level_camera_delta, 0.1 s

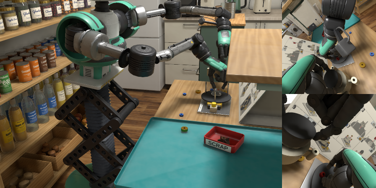R 320 488 1194, 1 99 -11, 93 -5 -37, 13, tips 15 27 124, 15 66 126, 6 44 74, -10 41 66, -21 39 60. L 355 408 1310, 0 100 0, 8 0 100, 27, tips 15 -18 124, 15 -75 125, 6 -45 63, -10 -43 56, -22 -42 51. Base. Camera 558, -2 39 92, 100 5 0

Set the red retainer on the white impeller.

R500502500500500500501t500500500i500500500m500500499r500500500l500500500 L500500500500500500485t502475494i503525493m500500500r500500500l501500500 B500500500
